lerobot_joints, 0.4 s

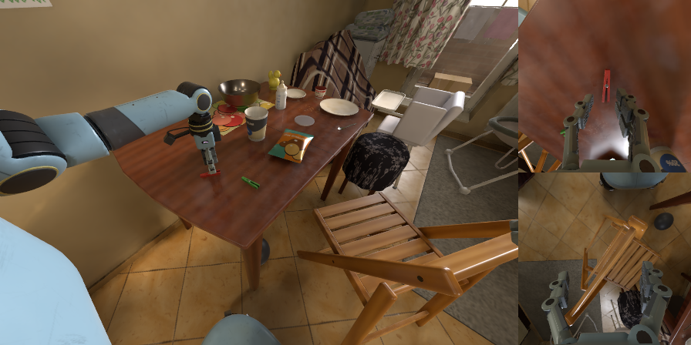R joints 29 0 86 0 -115 0, 515 -241 176, 0 0 -100, 0 100 0, 104. L joints 2 35 86 36 -88 -34, 376 467 42, 0 -1 -100, 53 85 -1, 39. Torso joints 533. Camera 134 53 464, 54 46 -71, 65 -76 0
{"right_j1.pos": 29.4, "right_j2.pos": 0.0, "right_j3.pos": 86.4, "right_j4.pos": -0.1, "right_j5.pos": -114.9, "right_j6.pos": 0.0, "right_grip.pos": 100, "left_j1.pos": 2.2, "left_j2.pos": 35.2, "left_j3.pos": 86.2, "left_j4.pos": 35.6, "left_j5.pos": -88.3, "left_j6.pos": -34.2, "left_grip.pos": 37, "t1.pos": 532.8}

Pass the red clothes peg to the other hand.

{"right_j1.pos": 29.4, "right_j2.pos": 0.0, "right_j3.pos": 86.3, "right_j4.pos": -0.1, "right_j5.pos": -114.9, "right_j6.pos": 0.0, "right_grip.pos": 100, "left_j1.pos": 4.0, "left_j2.pos": 31.4, "left_j3.pos": 79.8, "left_j4.pos": 31.9, "left_j5.pos": -84.1, "left_j6.pos": -37.5, "left_grip.pos": 37, "t1.pos": 532.8}
